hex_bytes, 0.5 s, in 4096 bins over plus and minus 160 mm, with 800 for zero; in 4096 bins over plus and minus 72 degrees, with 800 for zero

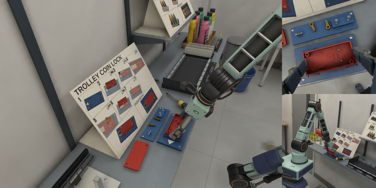R 132 581 542, -38 90 19, 45 0 89, 119. Camera 615, -2 61 79, 100 3 0

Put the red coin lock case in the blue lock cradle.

7E380283F800800800352
